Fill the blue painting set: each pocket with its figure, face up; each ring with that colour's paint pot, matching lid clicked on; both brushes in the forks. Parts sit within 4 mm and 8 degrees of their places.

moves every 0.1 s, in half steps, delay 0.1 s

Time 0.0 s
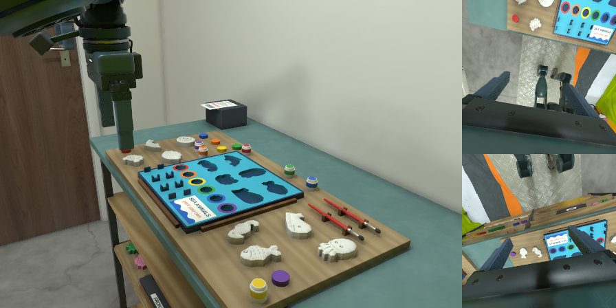C521 R456545390500600500452500588110e467489315 L412520459499600500548500412110e343478485

hold
B504501502
B514504506
B528507511
B542511516
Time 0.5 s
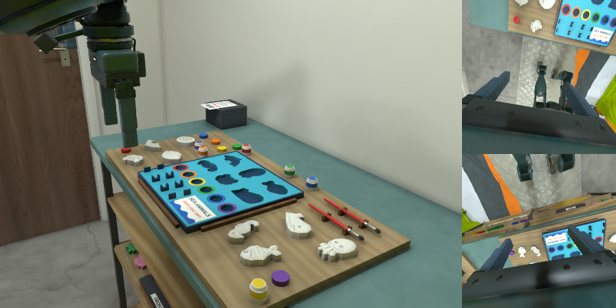C521 R458544393500600500451500587110e469489318 L413519461500600500548500413110e344478487

B552514520
B558516523
B560516524
B558516524
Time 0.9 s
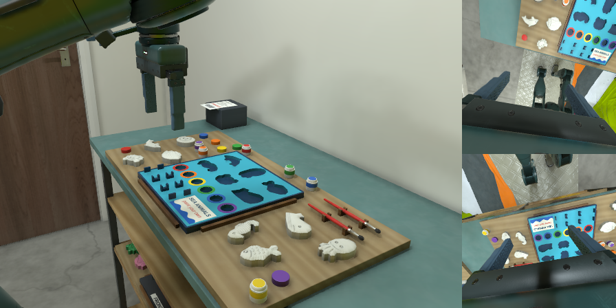C521 R473545415500600500446500584110e486489339 L424520481499600500554500416110e352478501

B551514521
B541511517
B529508512
B515504506
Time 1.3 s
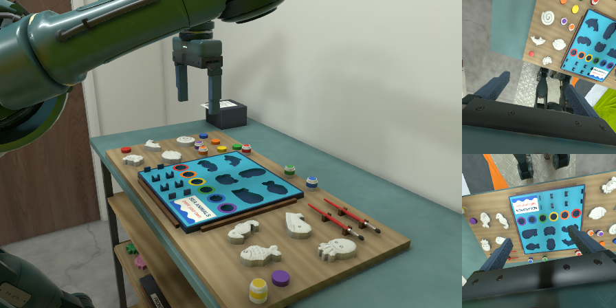C521 R485545437500600500441500581110e504489363 L432520500499600500558500419110e360478516

hold
hold
hold
hold
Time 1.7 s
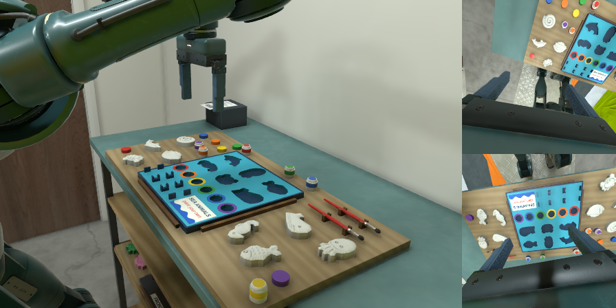C521 R486545439500600500441500581110e507489367 L433520501499600500559500419110e361478519

hold
hold
hold
E493508
E479526
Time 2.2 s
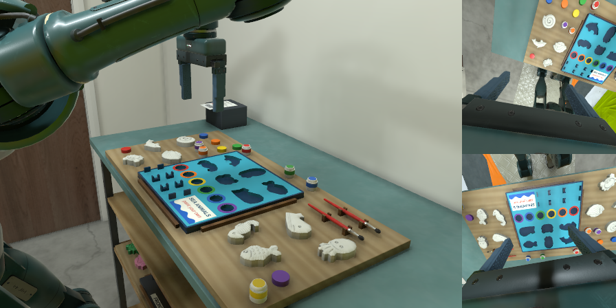C521 R486545439500600500441500581110e507489367 L433520501499600500559500419110e361478519

E466542
E466543
hold
hold
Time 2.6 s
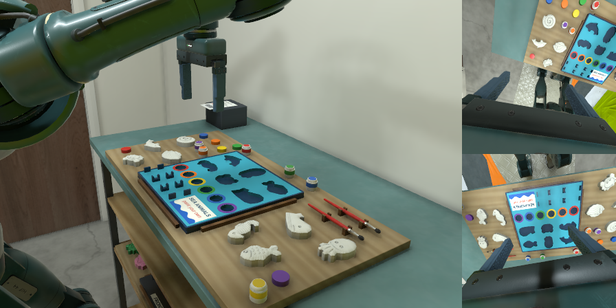C521 R486545439500600500441500581110e507489367 L433520502499600500559500419110e361478519

hold
hold
hold
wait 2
R505502489 L500514496500500500460
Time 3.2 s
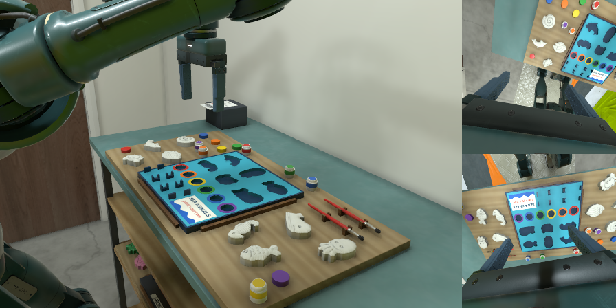C521 R486545439500600500441500581110e507489367 L433520502499600500559500419110e361478519

R511504474 L501534491500498500460
R521508450 L503564483500496500461
R530512429 L503590476500496500500
R537514410 L504608470500494500500e513522513
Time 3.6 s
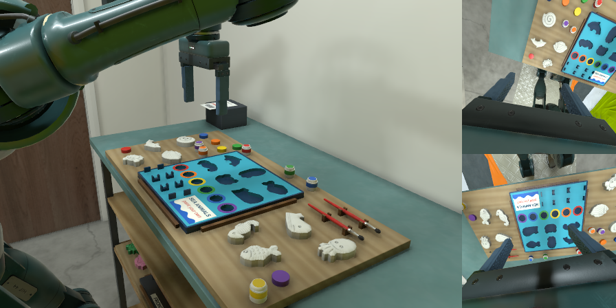C521 R488546434500600500441500581110e508490361 L433527500499600500560500420087e361480520

R542516401 L505616468500494500500e522520511
R544516398 L507620466500494500500e530524512
R542516397 L504620467500494500500e538530511
R542516397 L504620467500494500500e545530511
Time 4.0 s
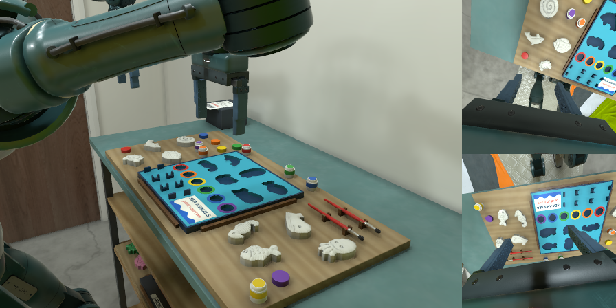C521 R497549414500600501441500581110e507496339 L434551493499600500563501423066e366485523

R542516397 L505618468500494500500e552532511
R544516398 L503612472498494499500e555536506
R544516398 L503602476e547548508
R540516405 L502576485501498498500e529554511
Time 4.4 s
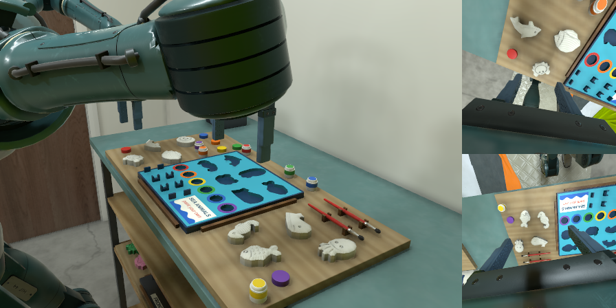C521 R506552392500600501441499581110e499505317 L435576487498600500567501426066e377492524

R534512418 L501548494501498498500
R524510442 L500522500
R516506466
R508504484
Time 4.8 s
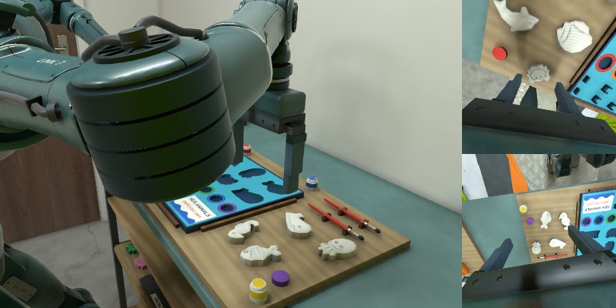C521 R513555375500600501441499581110e489512305 L435587484499600500568500426066e381500526

hold
hold
hold
L500510500
L500522500
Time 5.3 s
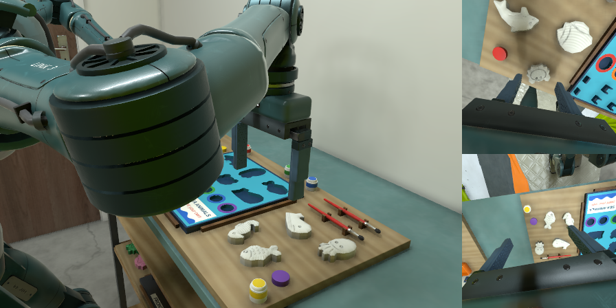C521 R514556373500600500441500581110e488513303 L435587484499600500568500426066e381500526

L500534500
L500540500e506530506
L500534500e504534505
L499522502500500500480e497528505
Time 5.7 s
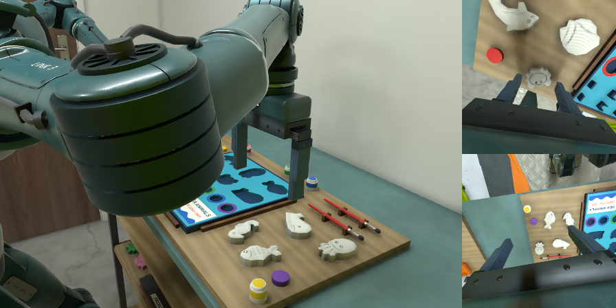C521 R514556373500600500441500581110e488513303 L435593484499600500568500426066e383504526

hold
hold
hold
L500498500
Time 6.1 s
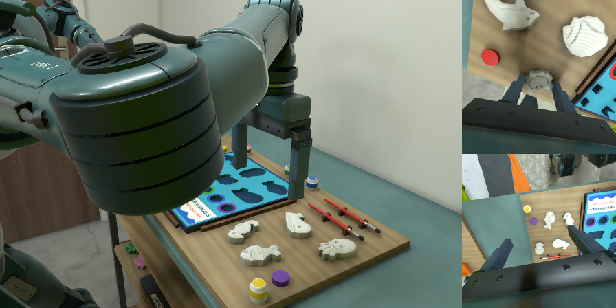C521 R513556373500600500441500581110e488513303 L435596485499600499568500426054e383507527

L500486500
L501468498500502500490
L507442497500510500500
L514426492500524500500
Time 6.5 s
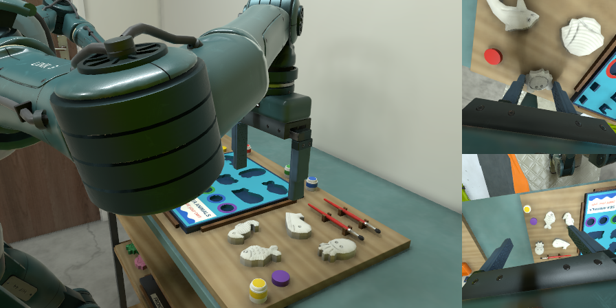C521 R514556373500600500441500581110e488513303 L435593485499600500567500426053e382506527

L531442484500552500500
L545474476499578502500e549482485
L553494474499592502500e560492483
L556498473500596500500e562498479
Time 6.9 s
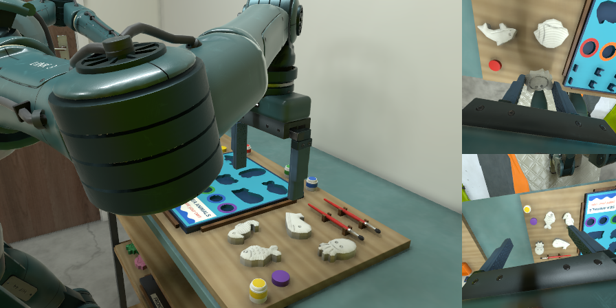C521 R513555373500600500441500581110e488513303 L441582482499600499538500407053e386501525

L555500475500594500500e556504481
L555502475500594500500e555508480
L556500473498594499500e550508479
L554500472498594499500e550510476
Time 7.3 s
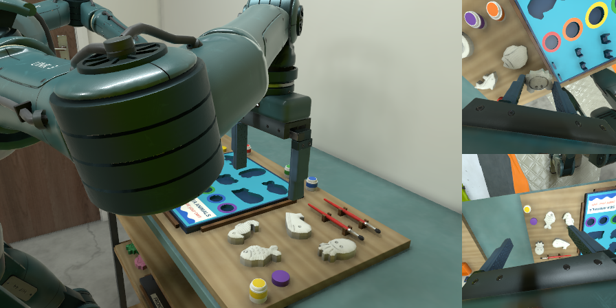C521 R513556373500600500441500581110e488513303 L452582476498600500471499404053e398501521

L554500472501596498500e548510475
L553502474501594498500e546512474
L555500475500594500500e545514473
L555500475500594500500e544514471
